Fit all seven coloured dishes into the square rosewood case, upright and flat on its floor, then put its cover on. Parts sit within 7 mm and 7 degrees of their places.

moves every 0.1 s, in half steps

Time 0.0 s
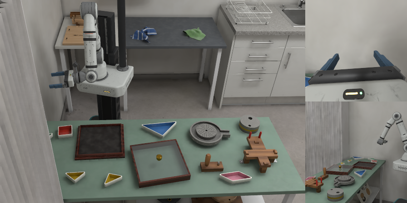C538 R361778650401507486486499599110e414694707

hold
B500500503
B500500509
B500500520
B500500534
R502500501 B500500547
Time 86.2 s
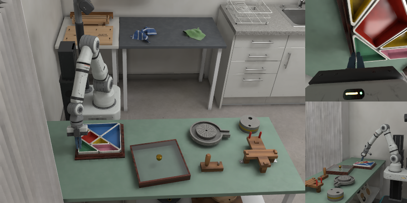C538 R407849586506592462600497510004e417729672

R502502501
hold
hold
R500498500
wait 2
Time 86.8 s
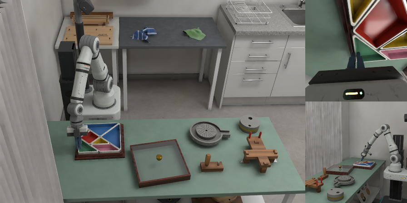C538 R407849586506592462600497510004e417729672

hold
R500500500500500500540
hold
hold
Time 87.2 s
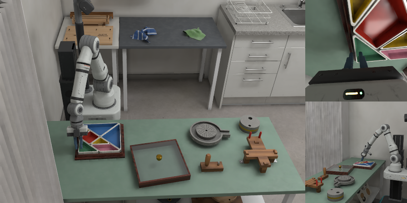C538 R407849586506592462600497510017e417729672

hold
hold
hold
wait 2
R500496500
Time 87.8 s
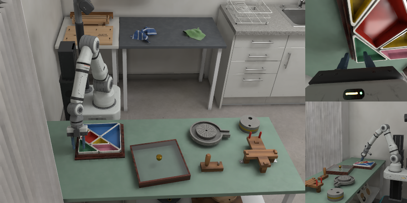C538 R407849586506592462600497510044e417729672

R502482501
R507466500
R532454495500496500500
R561454493500494500500
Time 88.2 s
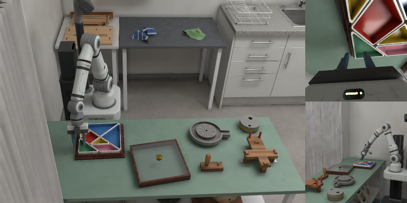C538 R409843586507592462599497510044e419727676

R586460488500492500500
R598472487500490500500
R608480484500488500500
R611486486498488499500
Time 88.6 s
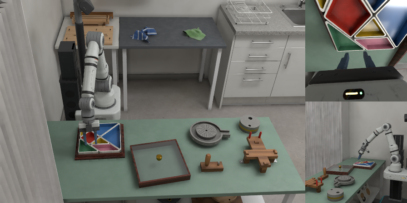C538 R427837584509592463599498517044e425726679

R614488486498488499500
R612490484498488499500
R615492484498488499500
R615492484498488499500
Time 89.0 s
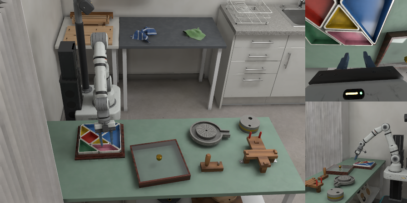C538 R447835581511592463597498524044e431726678

R617490485498488499500
R615490484497488501500
R617492485498488499500
R614492486498488499500
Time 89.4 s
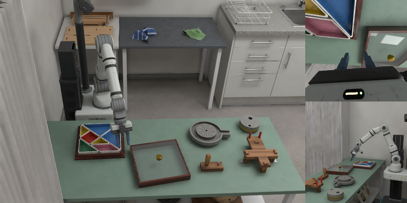C538 R473833578514592462595499532044e439729674

R612492484498488499500
R609492485498488499500
R607496486498488499500
R602498485498490499500
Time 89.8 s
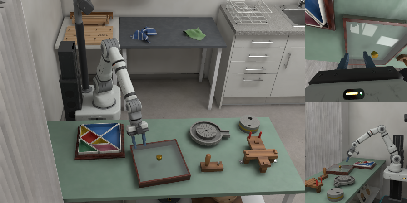C538 R496832576517591463592499540044e448732669

R595500485500490500500
R588502485500492500500
R572508486498492499500
R555512487498494499500
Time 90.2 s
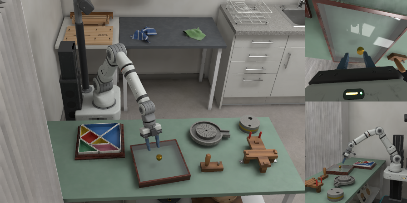C538 R513833573519591464589499545044e456737664

R532514488
R516512491
R505508496
hold
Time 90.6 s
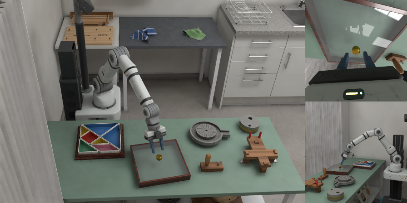C538 R518835571520591464589499546044e459740661

hold
hold
R502512494
R505528486498500499500
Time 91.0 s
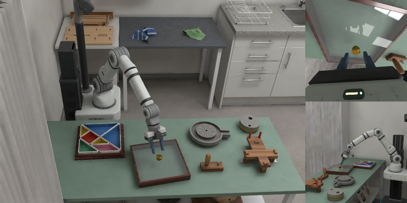C538 R518837571520591464589499547044e460740661

R508540481
R508540484
R506530487
R503520492
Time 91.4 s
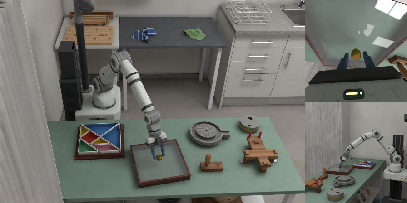C538 R520844567520591463589499546044e462744657

R501510496
R501504498
hold
hold
R500500500
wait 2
